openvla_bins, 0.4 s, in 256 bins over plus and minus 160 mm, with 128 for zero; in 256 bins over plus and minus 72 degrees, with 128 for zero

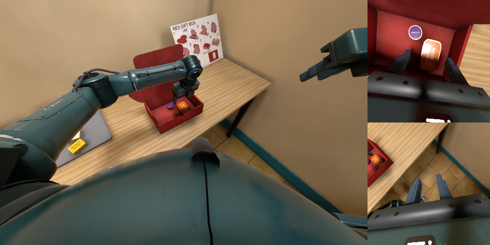R 335 -121 313, 6 13 99, 100 -7 -5, 33. L -8 -123 619, -17 32 93, 84 -44 31, 78. Base. Head 7 55. Camera 533, 0 -58 -81

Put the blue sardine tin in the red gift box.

128 128 128 128 128 128 78 59 155 90 128 128 128 182 128 128 128 128 128
